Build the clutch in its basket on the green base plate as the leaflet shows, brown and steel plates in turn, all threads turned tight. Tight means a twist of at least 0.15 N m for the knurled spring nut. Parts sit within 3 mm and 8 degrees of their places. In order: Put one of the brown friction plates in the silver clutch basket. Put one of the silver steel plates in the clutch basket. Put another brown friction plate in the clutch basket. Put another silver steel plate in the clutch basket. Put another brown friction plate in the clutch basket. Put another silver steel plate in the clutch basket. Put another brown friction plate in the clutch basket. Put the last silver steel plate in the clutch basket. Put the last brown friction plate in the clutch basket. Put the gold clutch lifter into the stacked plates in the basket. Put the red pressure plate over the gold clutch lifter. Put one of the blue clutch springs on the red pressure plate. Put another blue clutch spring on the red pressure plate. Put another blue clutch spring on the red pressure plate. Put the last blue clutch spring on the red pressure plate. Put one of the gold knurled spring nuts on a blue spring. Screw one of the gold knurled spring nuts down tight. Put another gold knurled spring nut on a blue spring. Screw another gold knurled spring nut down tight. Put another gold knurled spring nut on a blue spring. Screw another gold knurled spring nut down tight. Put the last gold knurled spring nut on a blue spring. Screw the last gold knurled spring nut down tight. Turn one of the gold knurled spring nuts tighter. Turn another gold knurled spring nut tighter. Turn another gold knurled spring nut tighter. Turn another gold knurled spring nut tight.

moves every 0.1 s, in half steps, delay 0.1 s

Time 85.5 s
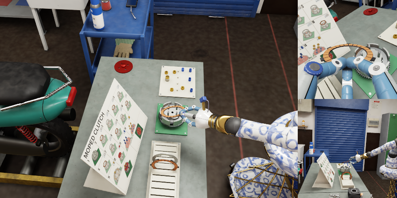C549 R533753450426537556564565541001t500492645i506502645m491505646e636687372

R509548560536488503500
R511548560534488504500
R509546552530490504500
R507544540522492504500
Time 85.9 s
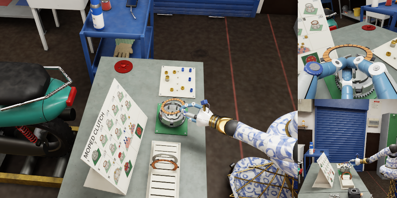C549 R535762463421520557558554561001t500492645i506502645m491505646e623701371

R504532524514496502500
R502514512
hold
hold
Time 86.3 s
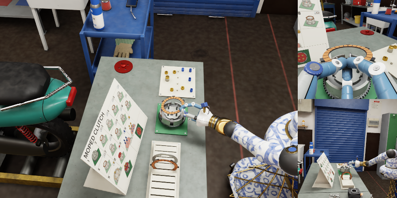C549 R535768467419514557556549567001t500492645i506502645m491505646e617714371

hold
hold
hold
R500498498
hold
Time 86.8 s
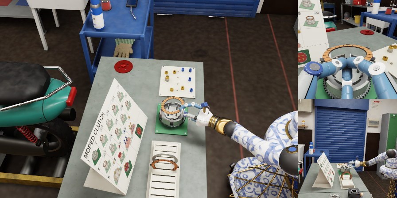C549 R535768467419514557556549567001t500492645i506502645m491505646e617714371

hold
hold
R500520502494498500500
R502538504488498498500
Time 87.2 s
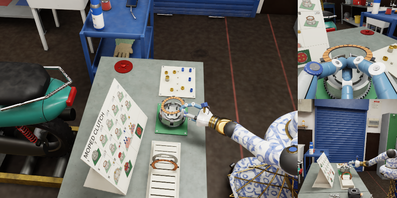C549 R535768467419514557556549567001t500492645i506502645m491505646e617714371

R502544504
R500542500496500498500
R500534500
R500526500
